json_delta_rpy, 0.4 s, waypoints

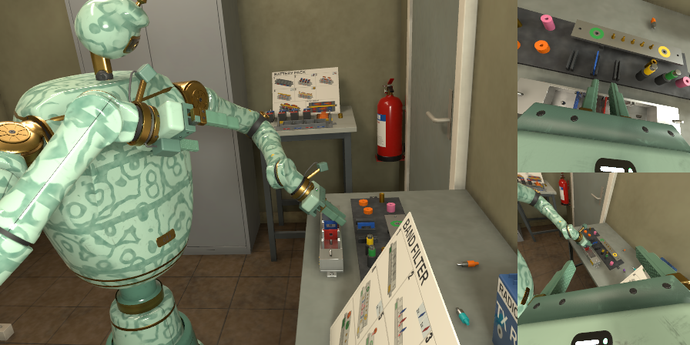R 377 -51 1277, 24 90 -36, 90 -8 43, 110. L 423 391 915, 67 31 -67, 42 -91 0, 20. Camera 879 -628 1469, -54 77 -34, 83 54 -10

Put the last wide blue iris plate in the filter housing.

{"right": {"position": {"x": 0.2, "y": 0.3, "z": -0.1}}, "left": {"position": {"x": 38.7, "y": 43.5, "z": 0.2}, "rotation": {"roll": -0.1, "pitch": 0.0, "yaw": 0.0}}}
